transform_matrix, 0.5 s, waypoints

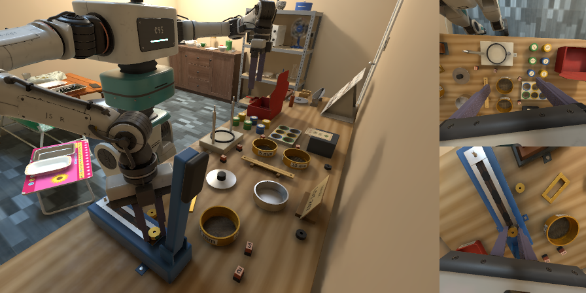R 413 -445 83, 7 -1 -100, 69 72 4, 26. L 458 224 288, 0 0 -100, 0 100 0, 128. Base. Camera 658 -700 524, -30 80 -52, 92 38 5
right matrix: -0.721 0.690 0.065 0.413 0.691 0.723 -0.009 -0.445 -0.053 0.038 -0.998 0.083; gripper: 0.026
left matrix: -1.000 0.000 0.000 0.458 0.000 1.000 0.000 0.224 0.000 0.000 -1.000 0.288; gripper: 0.128
base: 0.000 0.000 0.000

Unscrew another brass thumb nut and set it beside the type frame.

right matrix: -0.965 -0.256 0.066 0.413 -0.257 0.966 -0.017 -0.446 -0.059 -0.033 -0.998 0.083; gripper: 0.016
